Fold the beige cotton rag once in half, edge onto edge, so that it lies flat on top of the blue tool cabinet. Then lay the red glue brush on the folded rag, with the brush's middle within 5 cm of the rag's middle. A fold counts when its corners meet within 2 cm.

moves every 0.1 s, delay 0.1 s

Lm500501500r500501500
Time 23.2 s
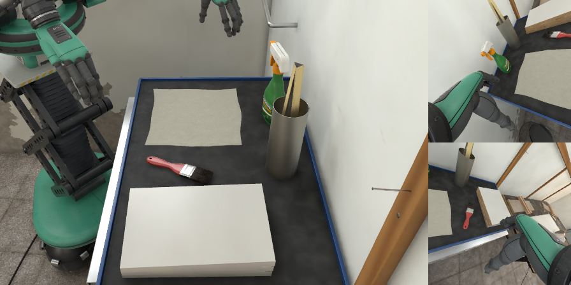C543 R425626434500600500572500431096t515488623i521606624m504606625r487607622l472604602e333613426 L499641526499600500428499569096t515512623i521394624m504394625r487393622l472396602e466640611

R505505502500498500500t500506501i500494501m500494500r500494500l500496502 L498503499500498500500t500494501i500506501m500506500r500506500l500504502
R513512505500494500500t500511501i500489501m500488500r500488500l500491504 L496509497499494500500t500489501i500511501m500512500r500512500l500509504
R523521509499489500500t500511501i500488501m500488500r500488500 L493516494499489500500t500488501i500512501m500512500r500512500
R531529512499485500500t500512500i500488500m500488500r500488500 L491521491499485500500t500487500i500512500m500512500r500512500
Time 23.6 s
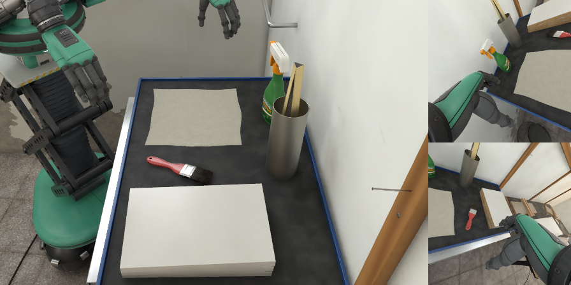C543 R429630435500600500576500435086t515496624i521597626m504598625r487598622l472598605e334614426 L497643525499600500424500565086t515504624i521403626m504402625r487402622l472402605e465641611

R536534514499483500500t500512500i500489500m500488500r500488500l501495503 L489524489498483500500t500488500i500511500m500512500r500512500l501505503
R537536514498483500500t500512500i500489500m500488500r500488500l501491503 L489526489498483500500t500488500i500511500m500512500r500512500l501510503
R537535515499483499500t500512500i500490500m500488500r500489500l501487503 L488526490498484500500t500494500i500506500r500507500l501511503
R537535515499484499500t500512500i500495500m500498500r500495500l500490501 L488526490498484500500t500487500i500505500m500502500r500505500l500509501
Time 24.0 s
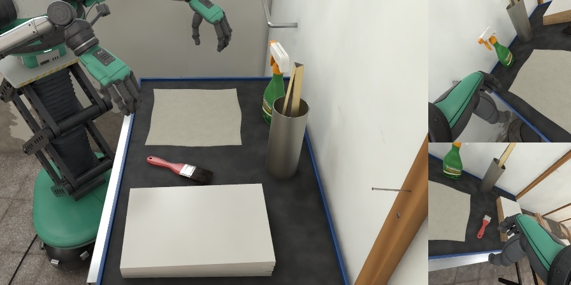C543 R445645441499600498590500456058t515510624i521583626m504583625r488583622l473589609e343620428 L493654521500600497410501544057t515489624i521417626m504417625r488417622l473411609e465645609

R537536515499484499500t500500499i500499500m500499500l500498500 L488526489498484500500t500499500i500502500m500502500r500502500l500502500
R538536515499484499500t500499500i500499500m500499500r500498500l500497500 L488525489499484500500t500497500i500504500m500504500r500504500l500504500
R538536515499485500500t501513498i500490499m500493499 L489525489499485500500t501490498i500508499m500505499
R538535515499486499500t500502501i500498500m500497500l500498500 L489526489499486500500t502473494i500515498m500508499
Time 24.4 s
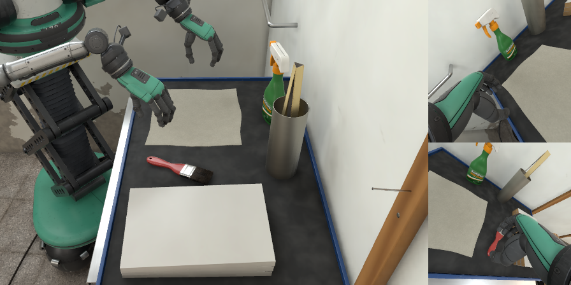C543 R461660447500600497598499479050t515515624i521579626m504580625r488579622l473582609e354627432 L488666516501600495402502520048t515484624i521421626m504421625r488421622l473418609e465652603

R536534514499487499500t500509499i500495499m500497499l500499500 L489525490499488500500t500496500i500503500m500502500
R534532513499489499500t499493500i500504500m500501500 L489523491499489500500t499510502i500495501m500499501l500501500
R529527511499492499500t500495500 L490520492499491501500
R523521509499494499500 L492516494499494501500
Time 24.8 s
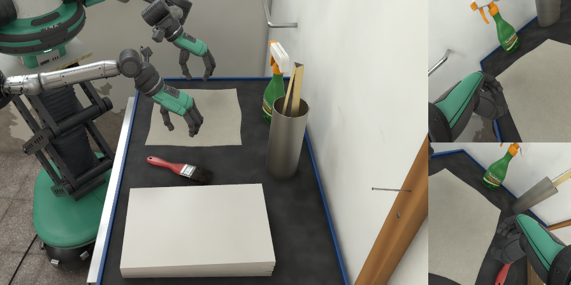C543 R477675453501600496600499497040t515520624i521575625m504576625r488578622l473580609e367633440 L483676512502600494400503502038t515478624i521425625m504424625r488422622l473420609e463660595

R514513506499496499500 L496509496t500503500
L498503499500499500500
L499500500
hold
